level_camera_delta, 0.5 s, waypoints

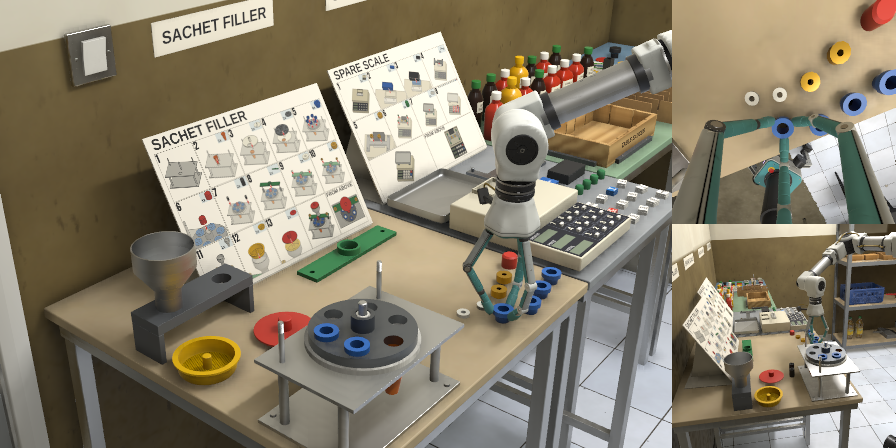R 269 753 1213, 0 100 0, 100 0 -9, 27, tips 0 -21 198, 16 10 199, -16 10 199. Base. Camera 776, 0 44 90, 100 1 0

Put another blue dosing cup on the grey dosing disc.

R472417482500501500485t500514496i482489494m517489494 B500500500
